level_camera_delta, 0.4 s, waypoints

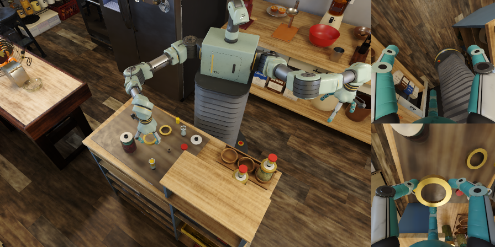R -197 1045 725, 0 100 0, 91 0 41, 67, tips 0 -41 146, 37 21 146, -36 21 146. L 731 940 818, 0 100 0, -58 0 -82, 142, tips 0 82 147, 71 -41 147, -71 -41 147. Base. Camera 1221, -1 79 62, 100 1 0

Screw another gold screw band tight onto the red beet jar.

R398500531500526501485t500529490i465477484m536479483 L500500500500500500500 B500500500
